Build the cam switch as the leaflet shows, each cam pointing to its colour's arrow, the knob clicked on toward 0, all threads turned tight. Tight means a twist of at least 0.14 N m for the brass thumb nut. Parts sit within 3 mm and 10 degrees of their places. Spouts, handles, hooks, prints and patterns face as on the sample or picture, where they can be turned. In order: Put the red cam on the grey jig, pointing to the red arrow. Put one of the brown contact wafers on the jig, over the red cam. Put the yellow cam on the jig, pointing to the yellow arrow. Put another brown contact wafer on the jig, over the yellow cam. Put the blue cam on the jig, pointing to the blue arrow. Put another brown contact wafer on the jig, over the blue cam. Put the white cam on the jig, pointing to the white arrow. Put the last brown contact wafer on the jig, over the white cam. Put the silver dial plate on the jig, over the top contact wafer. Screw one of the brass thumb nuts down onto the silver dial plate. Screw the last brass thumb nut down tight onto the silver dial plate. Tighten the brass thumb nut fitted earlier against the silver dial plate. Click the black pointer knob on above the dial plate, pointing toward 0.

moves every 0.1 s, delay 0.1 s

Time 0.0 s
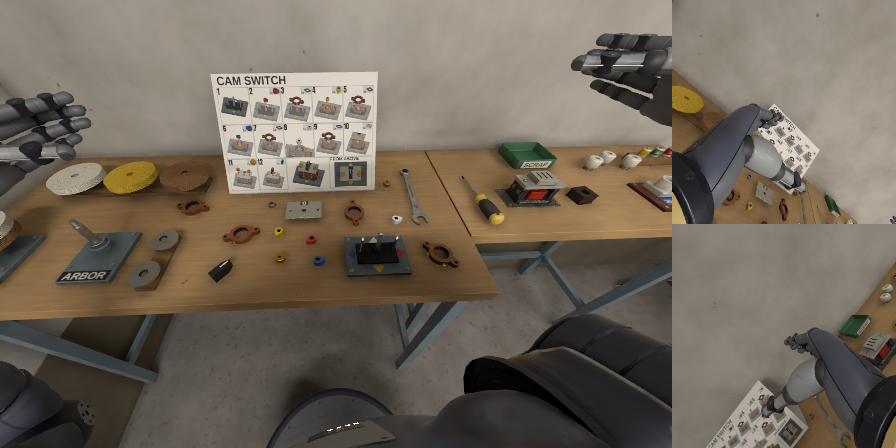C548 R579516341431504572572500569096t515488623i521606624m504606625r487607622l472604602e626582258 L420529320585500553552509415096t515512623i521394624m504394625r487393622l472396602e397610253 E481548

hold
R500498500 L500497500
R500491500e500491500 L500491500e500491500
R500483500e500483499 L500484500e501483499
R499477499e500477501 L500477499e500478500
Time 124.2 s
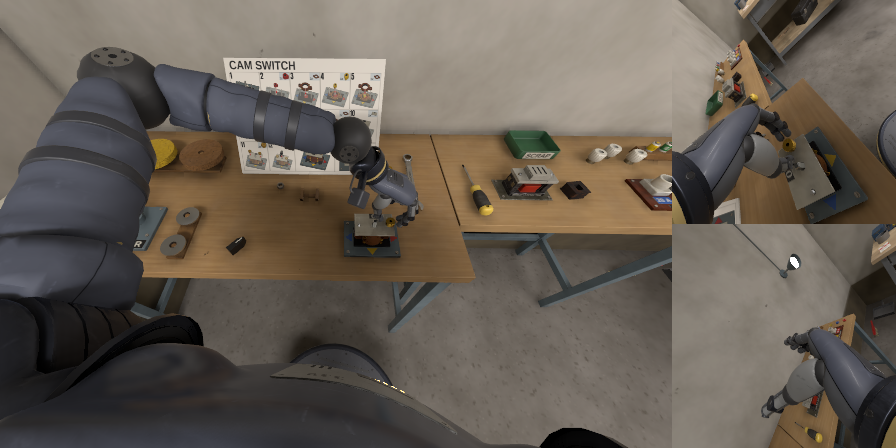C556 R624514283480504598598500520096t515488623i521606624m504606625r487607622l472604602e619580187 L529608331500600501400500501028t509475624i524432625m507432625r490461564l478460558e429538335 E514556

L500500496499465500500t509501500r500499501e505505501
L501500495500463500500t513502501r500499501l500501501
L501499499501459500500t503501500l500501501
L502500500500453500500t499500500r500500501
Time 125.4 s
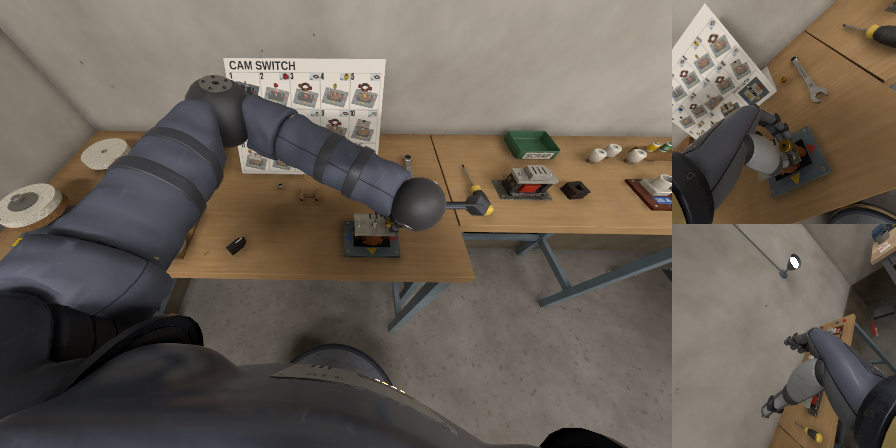C556 R624514283480504598598500520096t515488623i521606624m504606625r487607622l472604602e619580188 L530610331501600500500500400017t515469624i524438625m507436626r490460566l478461559e457547336 E514556

L499500499500519500500t502482493i499506497m499508495r500500497
L499500500500535500500t502478491i499510496m500511495r500500497l501500497
L499500500500547500500t501485495i499506498m500508497r500500497e455489502
L498499500500551500500t500485495i499506499m500510497r500500497l501500498
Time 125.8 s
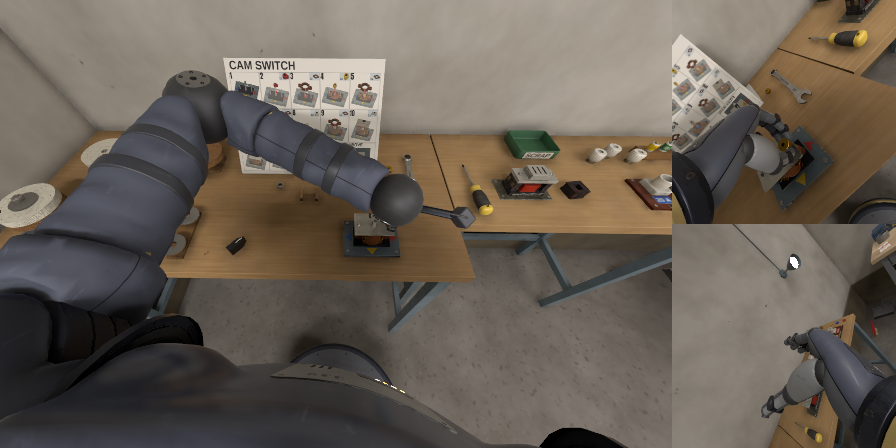C556 R624514283480504598598500520096t515488623i521606624m504606625r487607622l472604602e619580188 L530611330500600500463500407012t517465623i524439624m506436624r490460563l479461557e449546337 E514556

L498499500500550500500t500482493i499507498m500511496r500500497l500500498
L499500501500547499500t499479492i498510497m500513495r500500497l500500498e468487495
L499500501499543499500l500500498e480478495
L499499501499538500500t499478491i498510497m499514495r500499497l500499498
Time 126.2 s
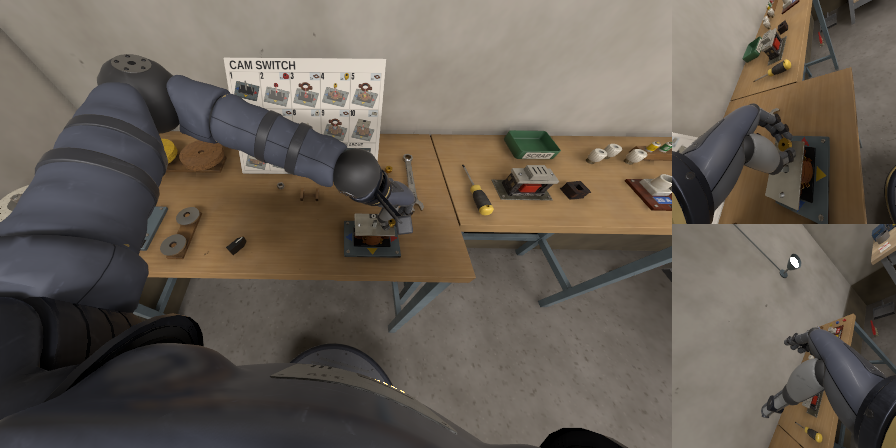C556 R624514283480504598598500520096t515488623i521606624m504606625r487607622l472604602e619580188 L530610330500600500411500455012t517465623i523439624m506437624r491460560l479461554e433541336 E514556

L499500501499533500500l500499498
L499500501500530499500
L500499502500530499500r499499499l500499499e498519502
L500499502500532500500e498541503
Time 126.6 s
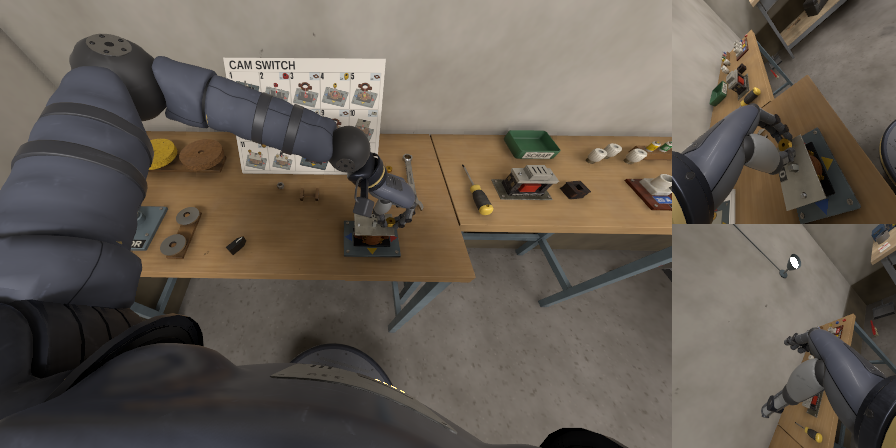C556 R624514283480504598598500520096t515488623i521606624m504606625r487607622l472604602e619580188 L529610330500600500400500503012t517465623i523439625m505437625r491459557l479460552e430535335 E514556

L499500502500535500500
L499500502500538500500t497477490r500498499l500499499
L500500502500544500500
L500500502500550500500
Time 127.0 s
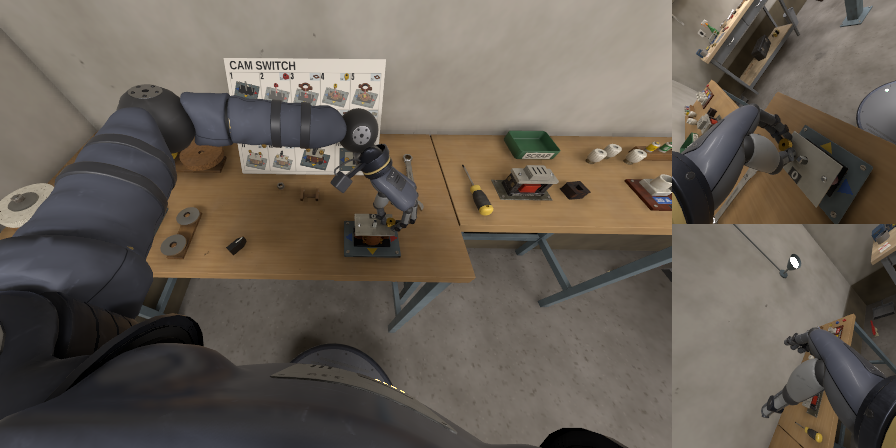C556 R624514283480504598598500520096t515488623i521606624m504606625r487607622l472604602e619580188 L529610331500600500416500554012t518465623i523439625m505437625r490457556l478458551e432550336 E514556

L501500502500553501500
L501500502500553501500t497478491i499510496e551504499
L502500501500553501500
L502500501500553501500e553495493
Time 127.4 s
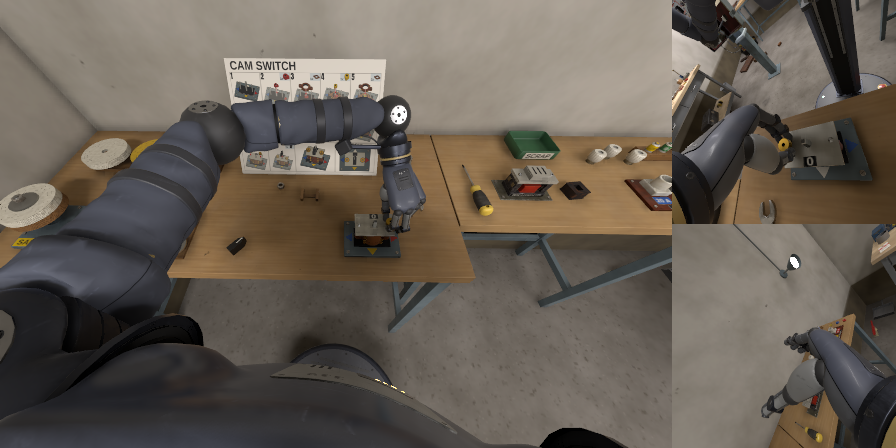C556 R624515283480504598598500520096t515488623i521606624m504606625r487607622l472604602e619580187 L529611331501600500477500597012t517465623i523440624m505437625r490457556l478458551e450556336 E514556

L502499501501552501500
L502499500501548501500
L502499500501536501500e530494492
L501499500501523501500
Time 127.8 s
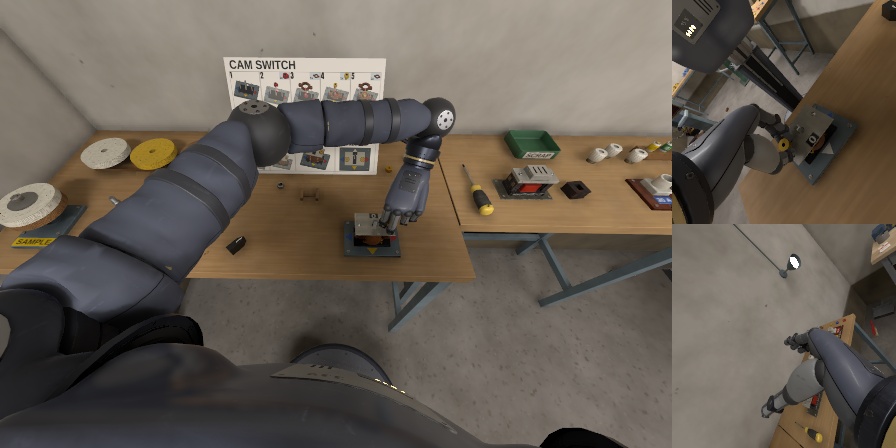C556 R624514283480504598598500520096t515488623i521606624m504606625r487607622l472604602e619580188 L530610332501600499547500588012t517466623i524440624m505437625r490457556l478458551e469554333 E514556

L501499499501511501500t496478491i498509497m500514493
hold
hold
hold
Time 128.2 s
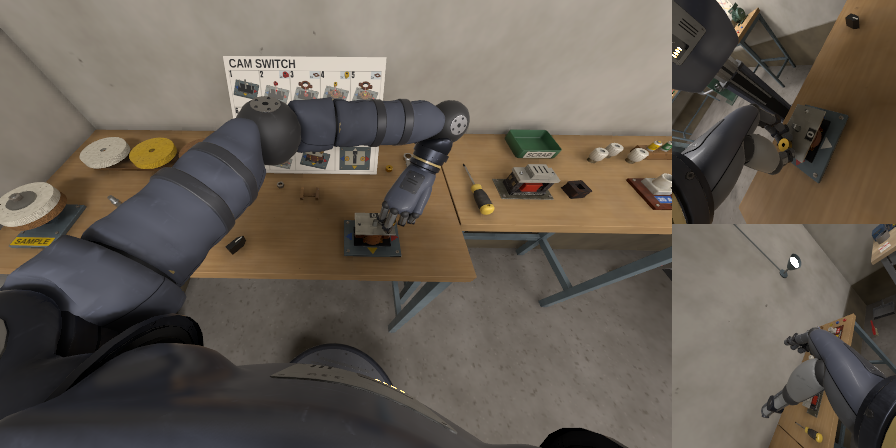C556 R624513283480504598598500520096t515488623i521606624m504606625r487607622l472604602e620579188 L530609331500600500559500581012t516466623i523440624m506437625r490457556l478458551e474552331 E514556

L501496499500496500500t497485495i499506498m500509496
L500494499500488500500t499496499i500501500m500502499
L500495499501472500500t500501500i500499500m500499500e480501506
L500495499501456501500t501502500i500498500m500498500e469500509
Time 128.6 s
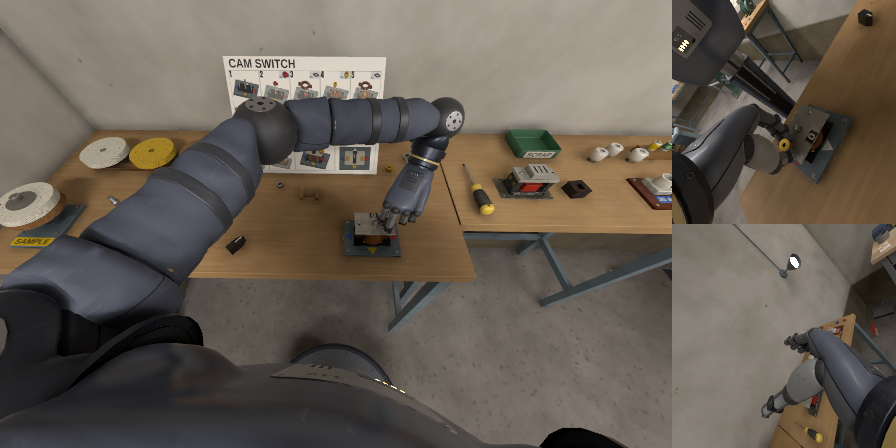C556 R624514283480504598598500520096t515488623i521606624m504606625r487607622l472604602e619579188 L530609331500600500548500588015t515467624i524439625m506436625r490457556l478458551e472553332 E514556

L499497499500449500500t501503500i500497500m500497500e459504510
L498499499500448500500t500505500i500496500m500496500r500501501l500500501
L498500499500448500500t500506500i500495500r500502504l500502504e447502505
L498501499500447500500r500501503l500501503
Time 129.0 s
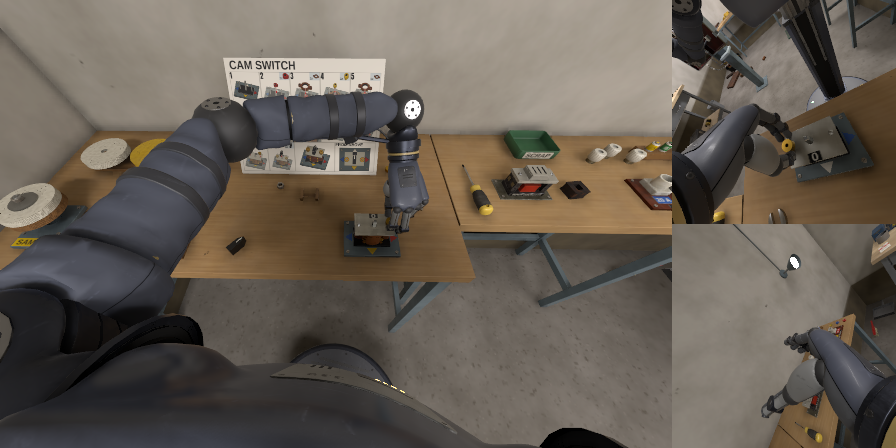C556 R624514283480504598598500520096t515488623i521606624m504606625r487607622l472604602e619580188 L530609331500600501475499597023t516471624i524434625m506432625r490458557l478458551e455555336 E514556

L499500499500447500500r500501506l501502505e452492500
L499500499500449499500t499501500l501500503
L499500499500454499500r500500504l500500503e466480497
L500500499500459499500r500500502l500500502e480472497
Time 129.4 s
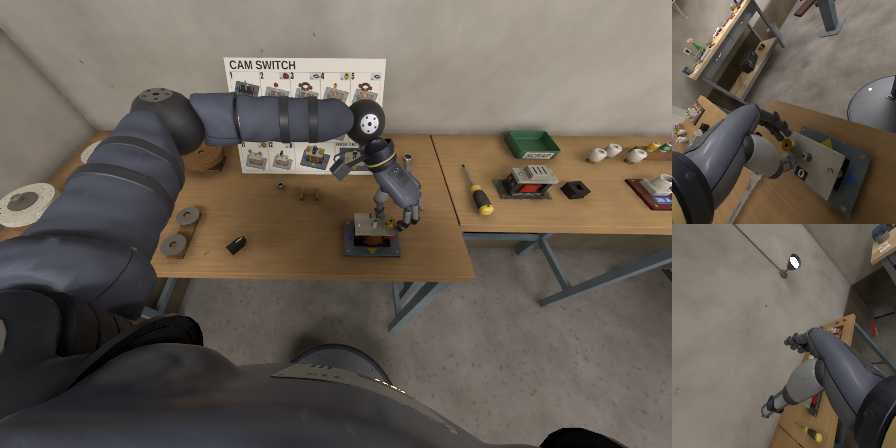C556 R624514283480504598598500520096t515488623i521606624m504606625r487607622l472604602e619580188 L529608331499600500415499552029t515475624i524431625m506431625r490459563l478460556e435551336 E514556

L500500499500463500500r500500502
L500500498500465500500
L500500497500467500500t502500501r500501501l501500501e497487498
L500500497499467500500r500501501
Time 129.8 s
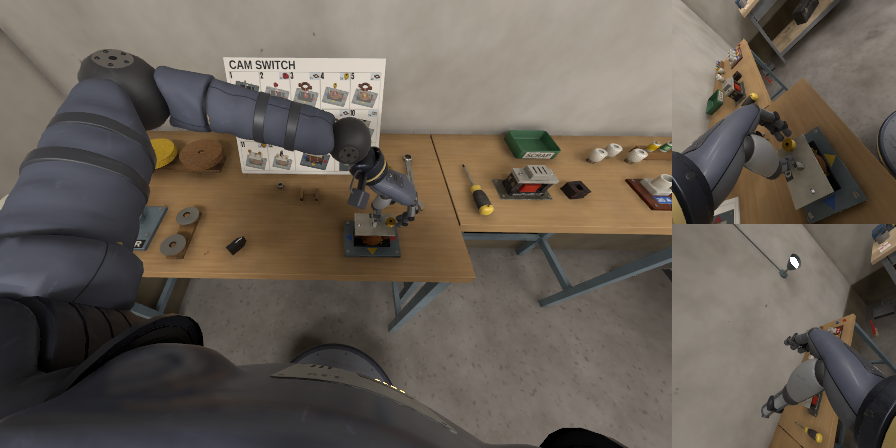C556 R624514283480504598598500520096t515488623i521606624m504606625r487607622l472604602e619580187 L529608331499600500400499500028t509475623i524431625m506431625r490459565l478460558e429539335 E514556

L500500496499464500500t510500501e504507502
L501500495500462500500t514502501l500501501e512510503
L503500493500458500500t517504502
L503500491500453500500t521505503
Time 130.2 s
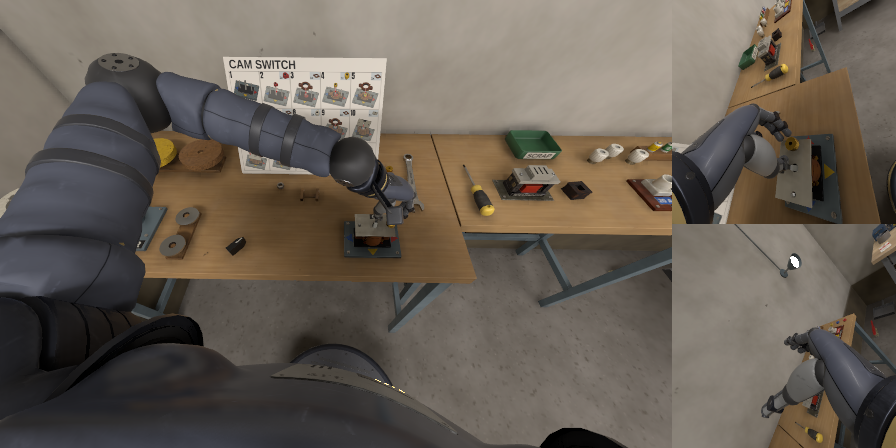C556 R624514283480505598598500520096t515488623i521606624m504606625r487607622l472604602e619579187 L529608332500600500414500450024t502470622i524431625m506431625r490460566l479461559e430540334 E514556

L505499489499448499500t524508503e544509505
R502500495 L504499494501446501500t513506501e554509502
L503501500501451501500t497500500e551510499
L500505502500464501500t492499500
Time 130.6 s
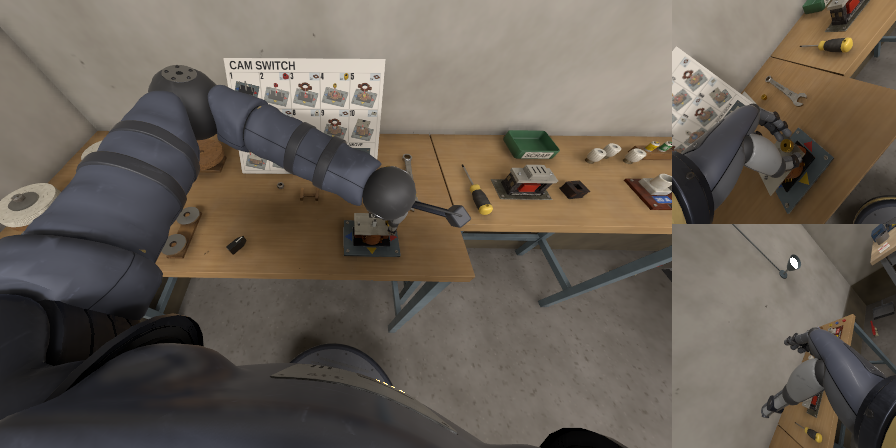C556 R624514283480504598598500520096t515488623i521606624m504606625r487607622l472604602e619579189 L530608330501600500470500405031t523477625i524431625m506431625r490460566l479461560e446544338 E514556

L499505502500478501500t493493500i500505501m500507500
L498504500500488501500t497488500i500511501m500511500
L499501499500497501500t499494498i499502499m500502499
L500500499500508500500t501487496i499505498m500505497r500499498l500499498
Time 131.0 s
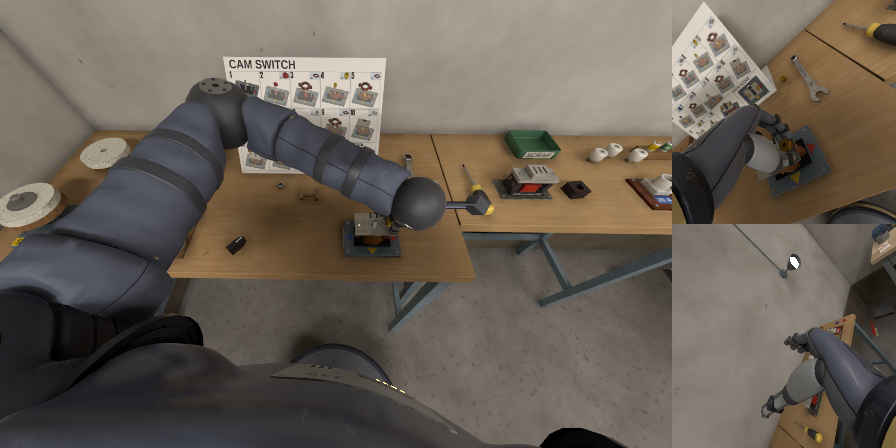C556 R624514283480504598598500520096t515488623i521606624m504606625r487607622l472604602e619580188 L530610330500600500500500400016t515469625i524438626m506437626r490460566l479461560e456548336 E514556

L500500499500521500500t502479492i498508496m500511495r500500497l501500497
L499499500500536500500t502477491i498512496m500514494r500500497l501499497e466489503
L498499500500547500500r500500497l501499497
R499500500 L498499500500551500500t500484494i499507498m499511496r500500497e452488499
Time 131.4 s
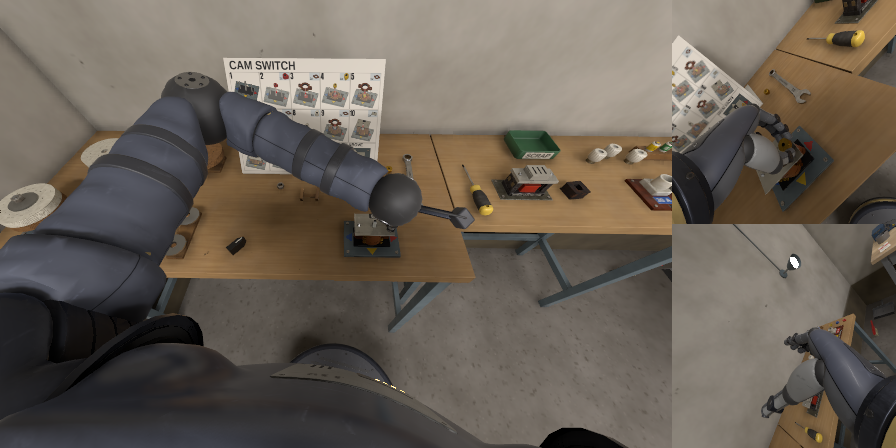C556 R624515283480504598598500520096t515488623i521606624m504606625r487607622l472604602e619581187 L530611330500600499461499408013t517466623i523439624m506437625r490460563l479460557e449547337 E514556

L498499500500551499500t499481493i499508497m499512495r500500497l500500498
L499499500500546499500t499478492i499510497m499513495r500500497l500500498e470486495
L499500500500542500500t499477491i499511496m500514494l500500498e482480496
L499499501500537500500r500499497l500499498
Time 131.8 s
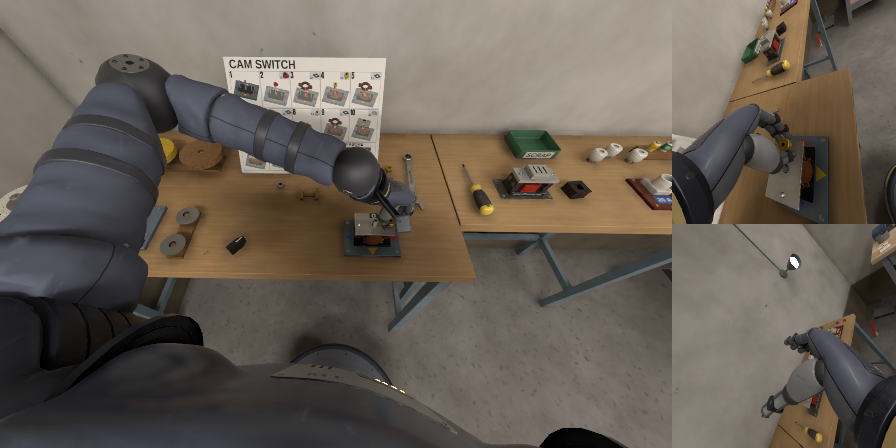C556 R624514283480504598598500520096t515488623i521606624m504606625r487607622l472604602e619579188 L530610330499600500410499456012t517465623i523439624m505437625r490460559l479460554e432541335 E514556

L499499501499533499500i498510497l500499498
L499499501500530499500t499478491i498509497
L500499502500530500500t498486495i499505499m500510496r499499499l500499499e497517501
L500499501500533500500t498483494i499506498m500511496e499541503
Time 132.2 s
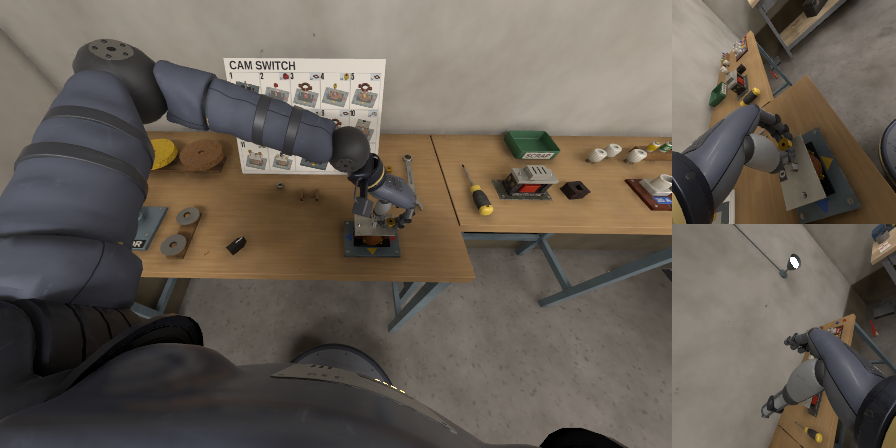C556 R624514283480504598598500520096t515488623i521606624m504606625r487607622l472604602e619580188 L529610330500600500400500503012t517465624i524439625m506437625r490459557l478459551e430536335 E514556

L500499501500536500500t498480492i499508497m500512495r499499499
L500500502500539500500t499476490i498509497m500514494r500498499
L500500501500545500500
L500499501500550500500
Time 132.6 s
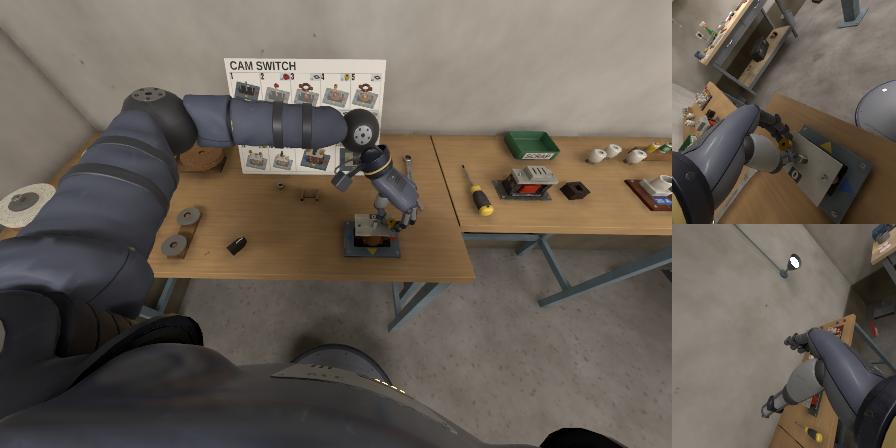C556 R624515283480504598598500520096t515488623i521606624m504606625r487607622l472604602e619580187 L529611331500600500417500555012t517465624i524439625m506437625r490457556l478458551e433551336 E514556

L501499502500552500500t498477490
L501500501500553500500e553502500
L501499501500553501500
L502499500501553501500
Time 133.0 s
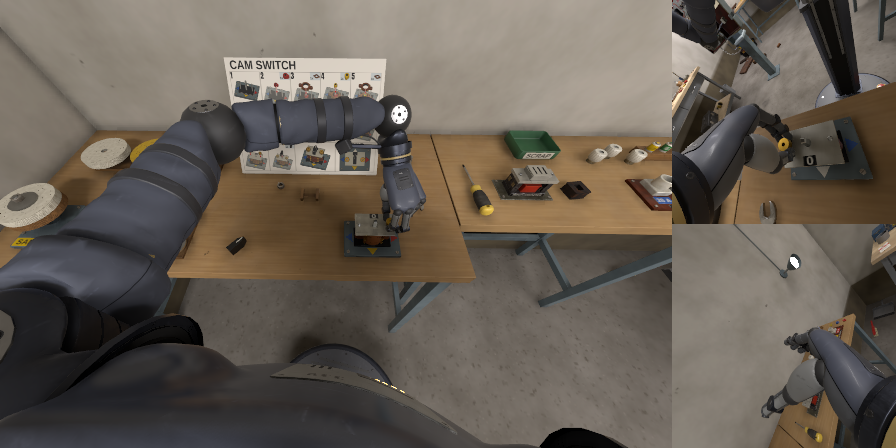C556 R624514283480504598598500520096t515488623i521606624m504606625r487607622l472604602e619580187 L530610331501600500479500598012t517465623i523439625m506437625r490457556l478458551e450556336 E514556

L502499500501553501500e548494490
L501499500501548501500
L501499499501535501500
L501499499501521501500
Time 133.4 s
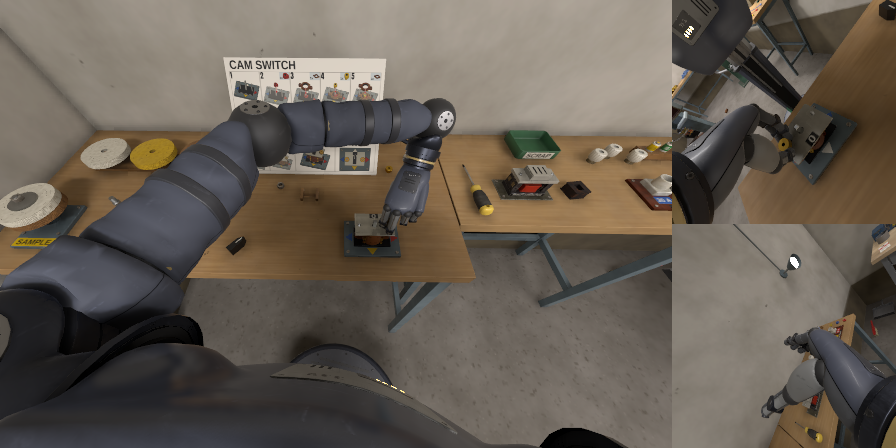C556 R624514283480504598598500520096t515488623i521606624m504606625r487607622l472604602e619580188 L530610332501600500548500588012t516465623i523439625m506437625r490457556l478458551e469554333 E514556

L501499499501510501500
hold
Lt497478491m500515493
hold
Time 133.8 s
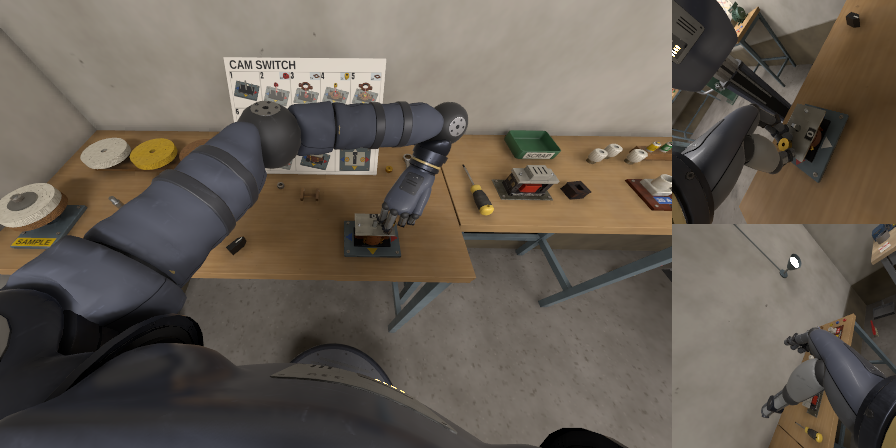C556 R624514283480504598598500520096t515488623i521606624m504606625r487607622l472604602e619580187 L530610332501600500559500581012t516465623i523439625m506437625r490457556l478458551e473554331 E514556

L500498499501499501500t498486495i499506498m499509496
L500495499500495501500t500497499i500501499m499502499e499495501
L500494499500484501500t500501500i500499500m499499500
L500495499501467500500t500502500i500497500m500498500
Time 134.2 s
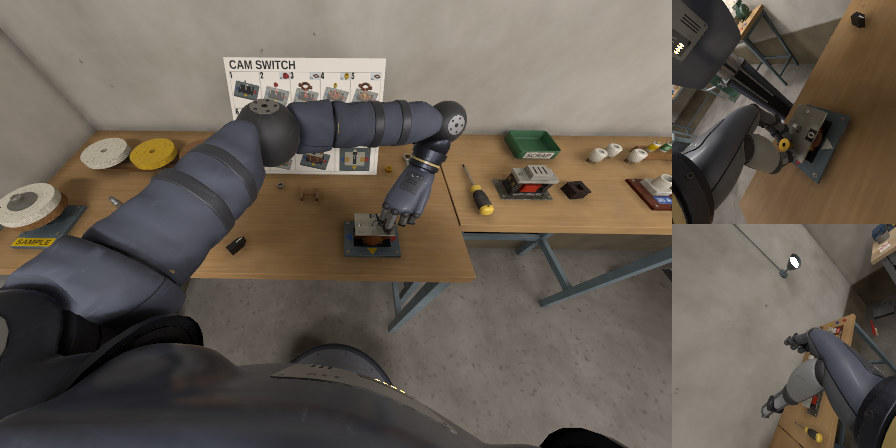C556 R624514283480504598598500520096t515488623i521606624m504606625r487607622l472604602e619580187 L530610331500600499554501584015t516467624i524438625m506436626r490457556l478458551e473553331 E514556

L499497499501454500500t500503500i499497500m500497500e463504510
L497499499500448500500t500505500i499496500m500495500r500501501l500501501
L497500499500447500500t500506500i500495500m500497500r500501502l500500503e450504508
L498500499500447500500i501497500r500502506l500501504
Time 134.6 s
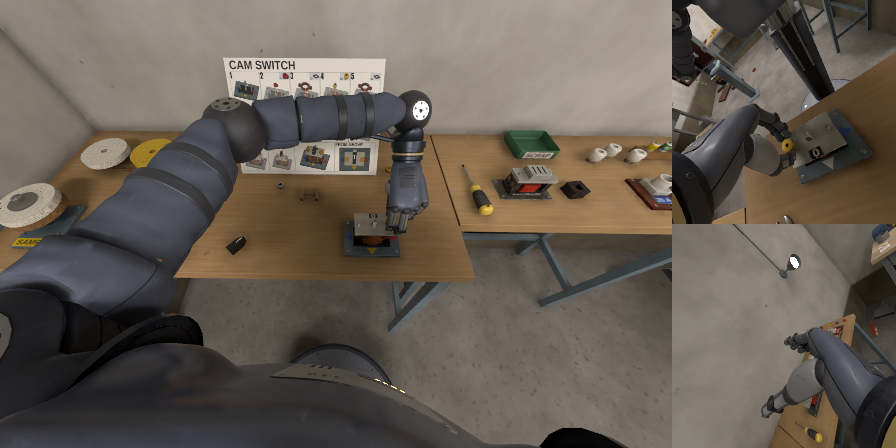C556 R624514283480504598598500520096t515488623i521606624m504606625r487607622l472604602e619580188 L530609331500600500488500599024t516471624i523433625m506431626r490457556l478459552e459554335 E514556

L499500499500448500500t499503500r500501504l501503504e451495502
L499500499500448500500r500503504l501502505
L499500499500450499500r500502504
L499500498500456499500e470478497
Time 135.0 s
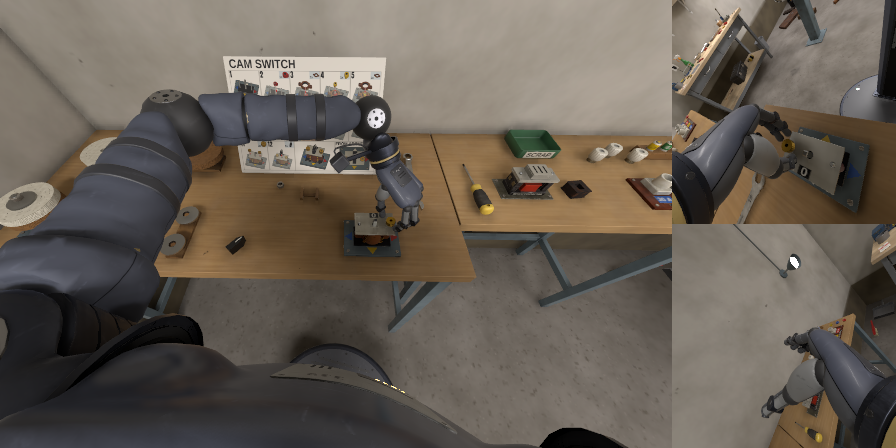C556 R624514283480504598598500520096t515488623i521606624m504606625r487607622l472604602e619579188 L530608331499600500422499562029t515475624i524431625m506431626r490460562l479461557e438552336 E514556

L499500498500461500500l500500502
L500500499500463500500r500499501e490466497
L501501498500465500500r500499501e496478498
L500501497500467500500r500499501e497494499
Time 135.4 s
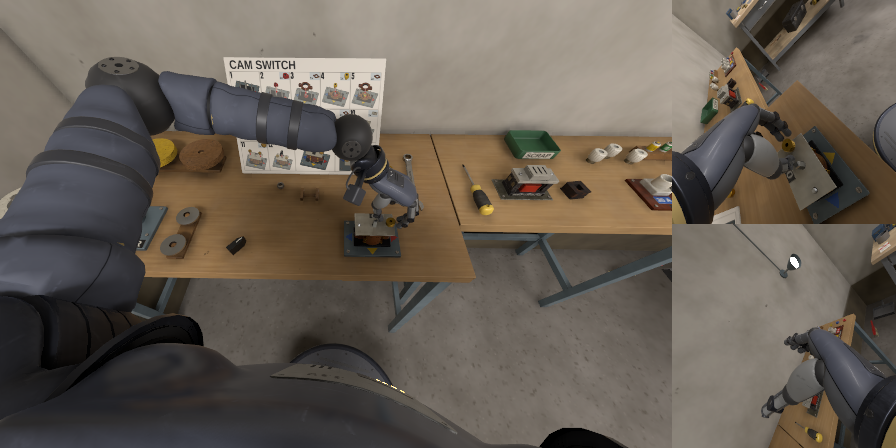C556 R624514283480504598598500520096t515488623i521606624m504606625r487607622l472604602e619580187 L529608331499600500400499509029t511475624i524431625m506431626r490460565l478461560e429541335 E514556

L500501496499466500500t507499501
L500500496499464500500t511500502
L501500494500462500500t516502502
L503500492500457500500t520504503
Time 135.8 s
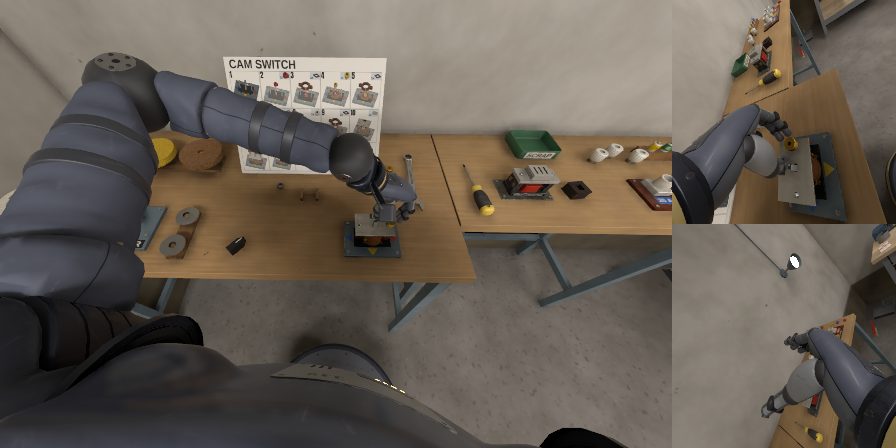C556 R624514283480504598598500520096t515488623i521606624m504606625r487607622l472604602e619580187 L529609331499600500409499459025t502471622i524431625m506431626r490460566l478461560e429540334 E514556

L504500491500451500500t523506503
L506499488500447499500e550511504
R502500496 L503498497501446501500t503502500e553506501
L501502501500455501500t494500499
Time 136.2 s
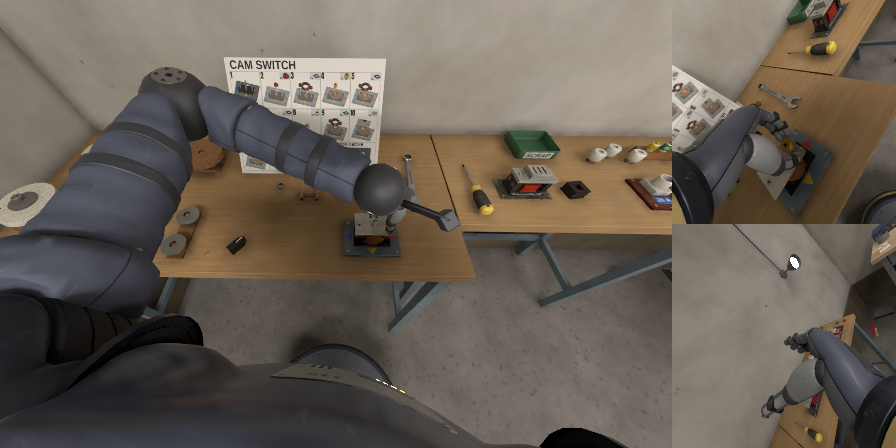C556 R624514283480504598598500520096t515488623i521606624m504606625r487607622l472604602e619580188 L530608330501600500458500409030t523476625i524431625m506431626r490460566l478461560e442545337 E514556

L499506503500468501500t493497499m501501499
R498500502 L498506501500481501500t495491500i500508501m501510500
L499502500501490501500t498489500i500511500m500511500
L500500499501500501500t499496499i499502499m500502499
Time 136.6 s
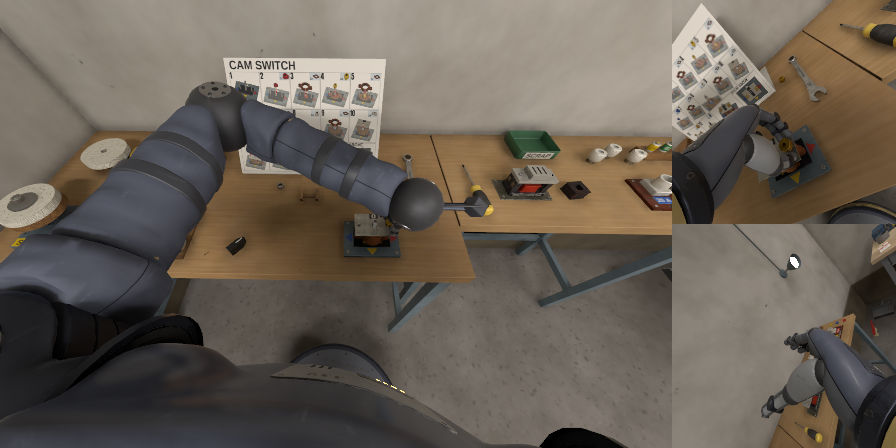C556 R624514283480504598598500520096t515488623i521606624m504606625r487607622l472604602e619580187 L530611330501600500499500400020t516470625i524435626m507436626r490460566l478461560e456549336 E514556

L500500499500511500500t501490496i499502498m499504497r500500498l501500498
L500500499499526500500t502481492i498506497m499510494r500500497l501500497e477492503
L499500500500541500500t502477490i498511496m499513494r500500497
L498499500500549500500r500500497l501500497e453488501
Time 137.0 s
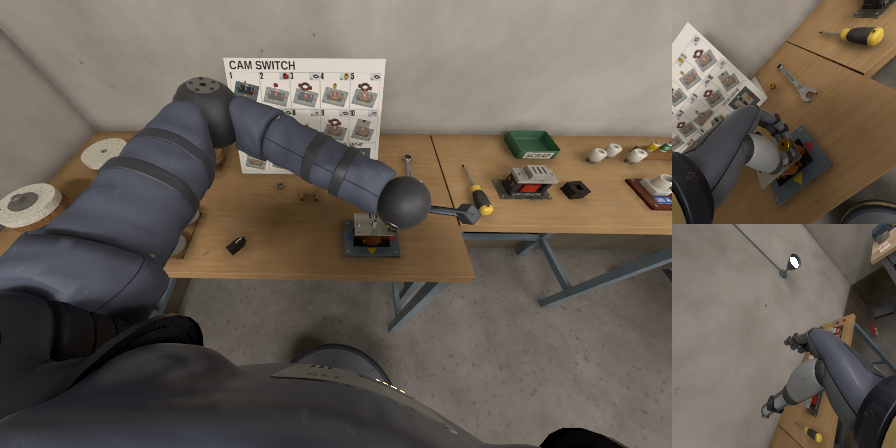C556 R624514283480504598598500520096t515488623i521606624m504606625r487607622l472604602e619580187 L530611330500600499473499404013t517465623i523438624m506436625r490460563l479461558e452548336 E514556

L498499500500552500500t500478492i499510497m500513495r500500497
L498499501500550499500t499479492r500500497l500500498
L498499500500545499500r500500497l500500498e473483495
L499499500500541500500l500500498
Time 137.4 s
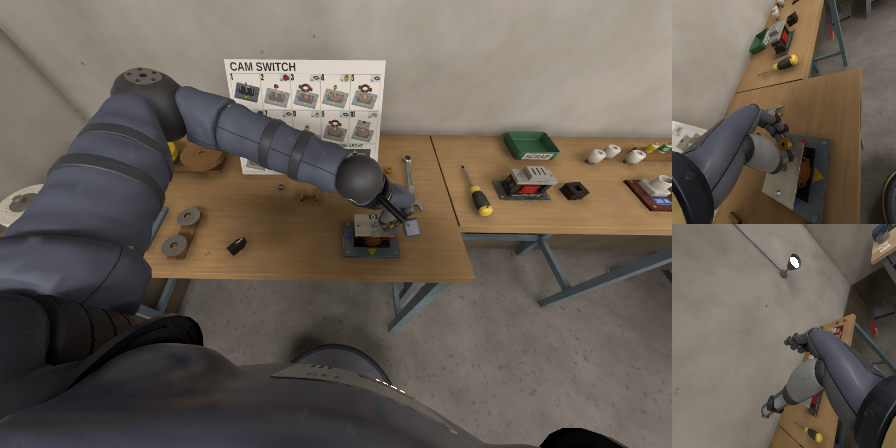C556 R624515283480504598598500520096t515488623i521606624m504606625r487607622l472604602e618581187 L530611330500600500415500447012t517465623i524439624m505437625r490460560l479461555e434545336 E514556

L499499501499537500500
L499499501499533500500t499479491m500514494r500499498l500499498
L500499501500531499500
L500499501500532499500t498479491i498509497e500523502
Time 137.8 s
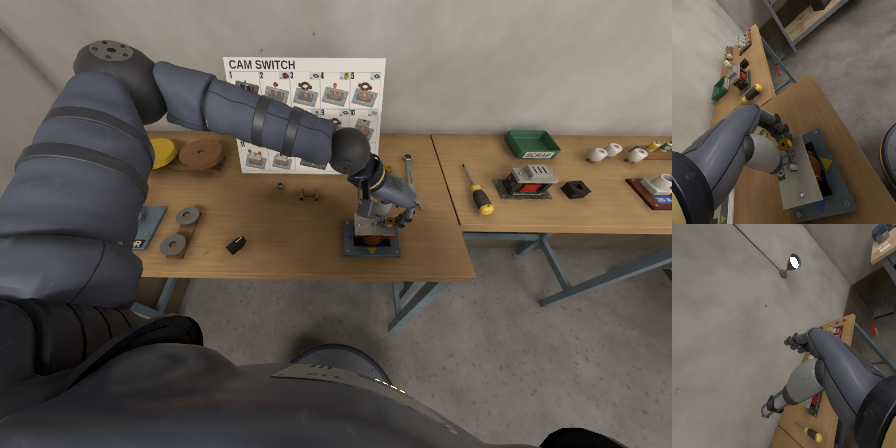C556 R624514283480504598598500520096t515488623i521606624m504606625r487607622l472604602e619580188 L529610330499600500400499498012t517465623i524439624m505437625r491460557l479460552e430537335 E514556

Re500500501 L500499501500534500500t498480492i499508498m500512495r499499499l500499499e501543502
L500499501500536500500t498478491i499508497m500513494e509545502
L500499502500542500500r499498499l500499499
L500499501500549500500
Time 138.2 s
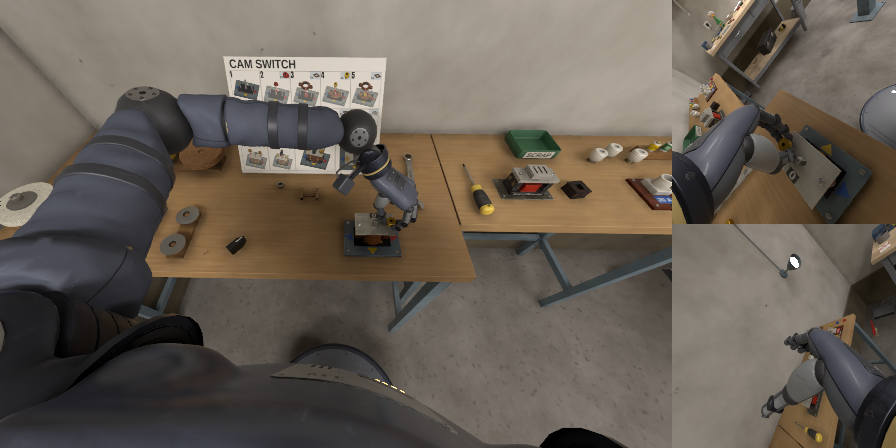C556 R624513283480504598598500520096t515488623i521606624m504606625r487607622l472604602e619579188 L529610331500600500412500548012t516465623i524439624m506437625r490459556l478459551e431550335 E514556

L501499501500552500500
L501499501500553500500e549504500
L501499501500553501500
L502499500501553501500e554490495
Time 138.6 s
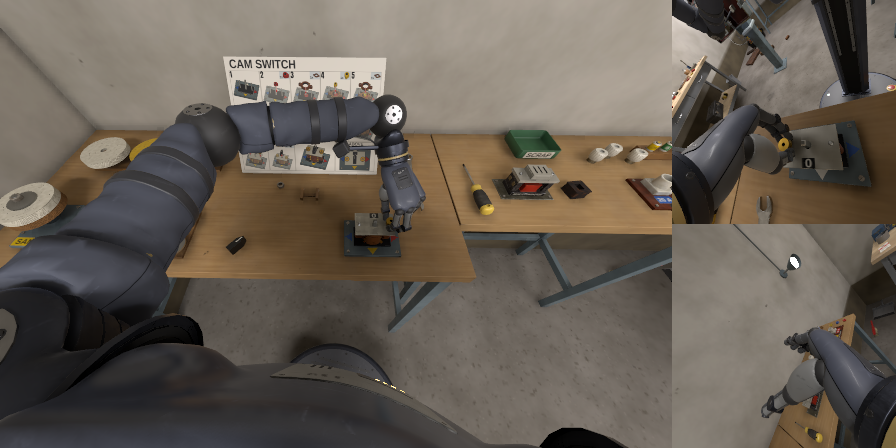C556 R624514283480504598598500520096t515488623i521606624m504606625r487607622l472604602e619580188 L529610331501600500470500595012t516465623i524439624m506437625r490457556l478458551e447558336 E514556

L502499500501553501500
L502499500501552501500e547489490
L501499499500541501500
L501498499500528501500
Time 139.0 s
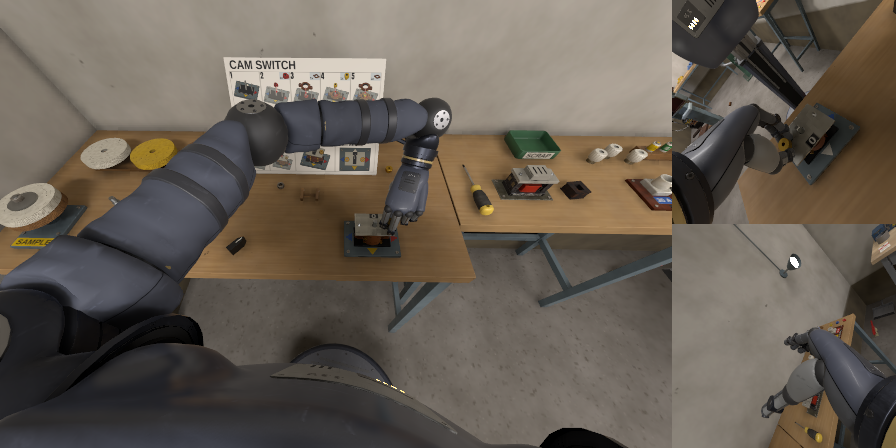C556 R624514283480504598598500520096t515488623i521606624m504606625r487607622l472604602e619580188 L530611332501600500543500590012t516465623i524439624m506437625r490457556l478458551e468554333 E514556

L501498499501515501500
L500499499501506501500
hold
hold
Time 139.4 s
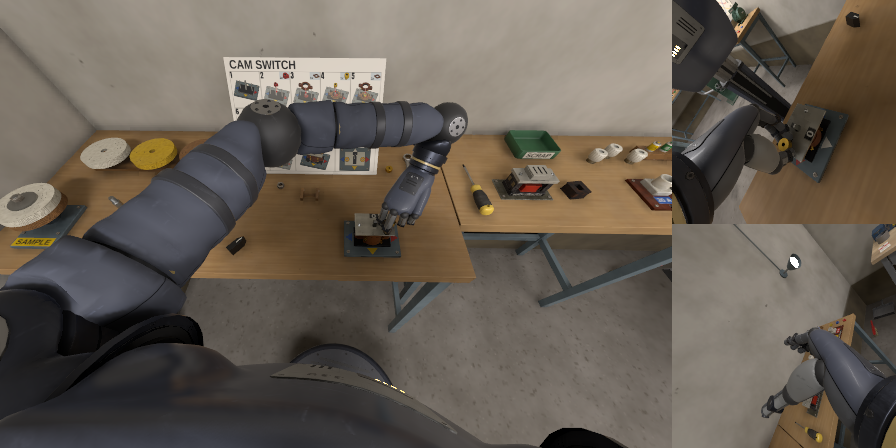C556 R624514283480504598598500520096t515488623i521606624m504606625r487607622l472604602e619580188 L530610332501600499559500581012t516465623i524439624m506437625r490457556l478458551e473553331 E514556

L500496499501496501500t497481493i498507498m500512495
L500493498501488501500t499492497i499503499m500505498
L500494498501472500500t500501500i500499500m499500500e482499507
L499495499501457500500t501501500i500498500m500499500e468501510
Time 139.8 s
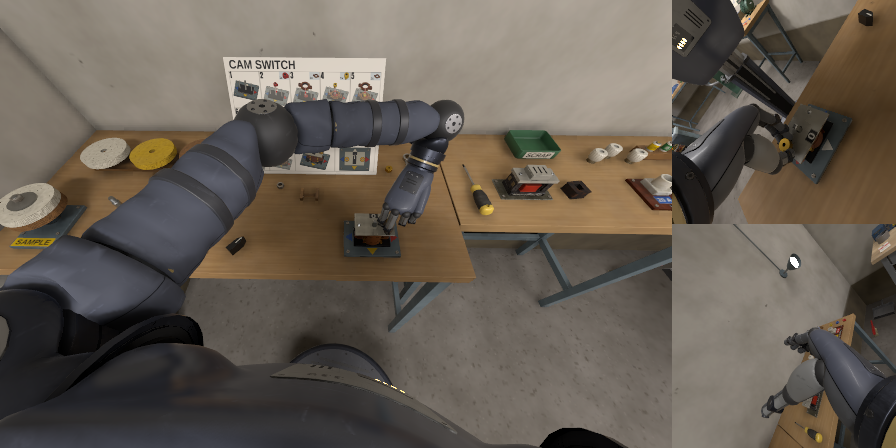C556 R624514283480504598598500520096t515488623i521606624m504606625r487607622l472604602e619580187 L530610331500600500548500588014t516467624i524439625m506436626r490457556l478458551e472553332 E514556

L499495499500449500500t500502500i500498500m500497500e457504510
L498498499500447500500t500503500i500497500m500496500e450504508
L498500499500447500500t500506500i500495500r500500503l500501503
L498501499499447500500i500495500r500501504e448501502
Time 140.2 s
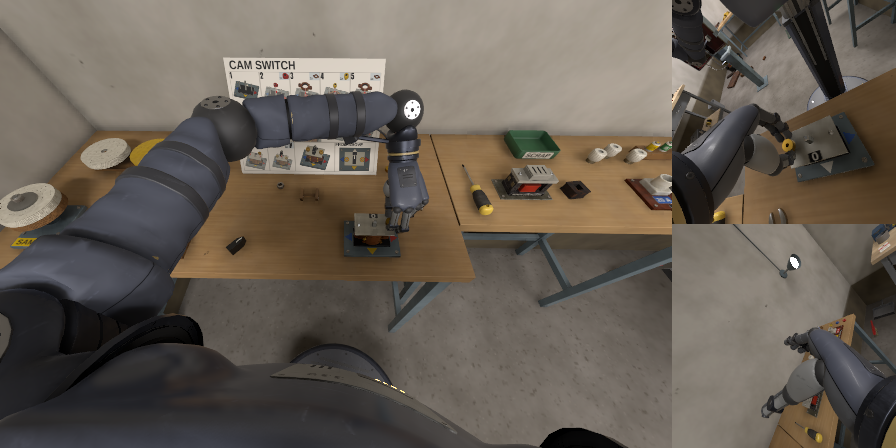C556 R624514283480504598598500520096t515488623i521606624m504606625r487607622l472604602e619580188 L530609331500600501475499597021t516470624i524435625m506432626r490457556l478458551e455554336 E514556

L498501499500448500500i500498501r500502507l501502506
L499501499500449500500t499502501e458485498
L499501498500454500500m501500500r500499503l500500503
L500500498500459500500r500500502l500500502e478472497
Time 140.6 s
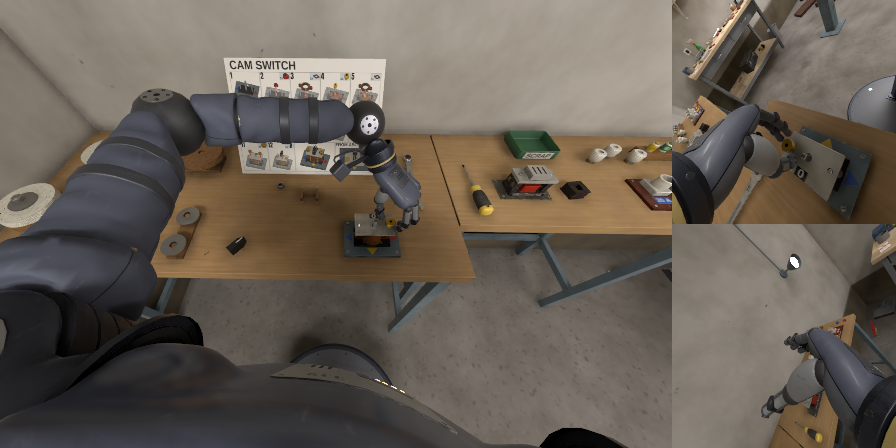C556 R624514283480504598598500520096t515488623i521606624m504606625r487607622l472604602e619580188 L530609331499600500415499552028t515475624i524431626m506431626r490459563l478461557e435552336 E514556

L500500499500463500500r500500502
L500500499500465499500r500501502
L500501498500467500500t502500500l501500501e496490499
L500501496500467500500t506500500
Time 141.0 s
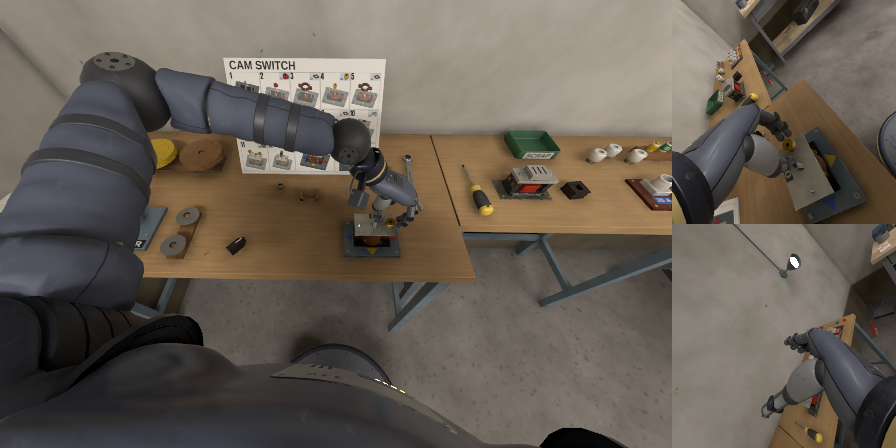C556 R624515283480504598598500520096t515488623i521606624m504606625r487607622l472604602e619580187 L529609331500600500400500500028t509475624i524432626m507431626r490459565l478461559e429540335 E514556

L500500495500464500500t509501500
L501500494499462500500t513502501
L502499493499458500500t517504502
L503499491500453500500t521505503e532508505
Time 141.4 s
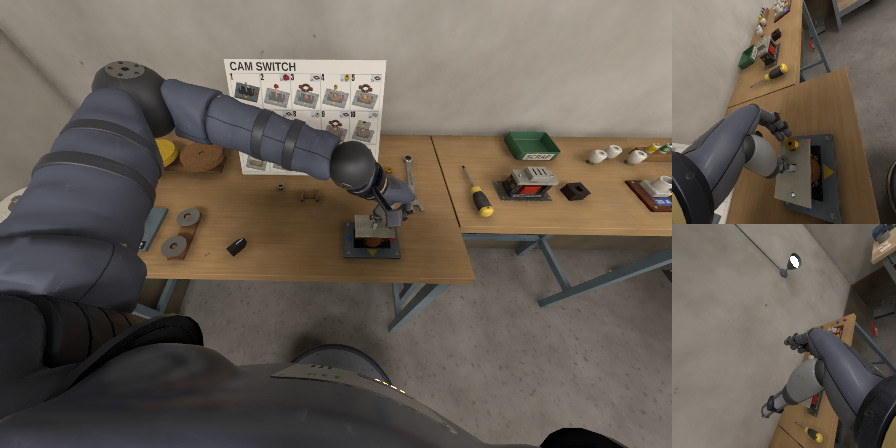C556 R624516283480505598598500520096t515488623i521606624m504606625r487607622l472604602e618581186 L529610332500600500414500450024t501470622i524432626m507431626r490460566l479461559e430543334 E514556

L505499489500448500500t523508503e545507505
R502499496 L504498498501446501500t504503501e552507502
L502501501500451501500t495500500
L499505502500464501500t493499500
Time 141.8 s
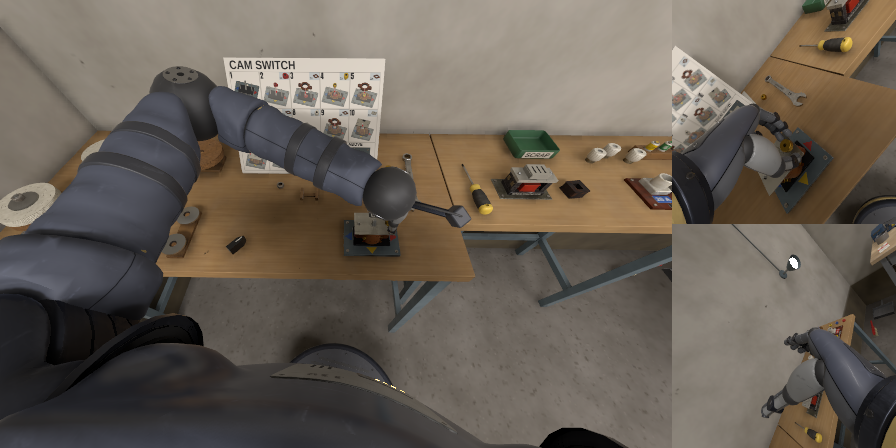C556 R624514283480504598598500520096t515488623i521606624m504606625r487607622l472604602e619580188 L530609330501600499470500404030t521477625i524432626m507431626r490460566l479461559e446545337 E514556

L498506501501478501500t495492500i500506500m500506500
L499503500501488501500t498488500
R499500499 L500500499500497501500t499494500i500507500m500506500
L500500499500508501500t500494499i500506499m500501499
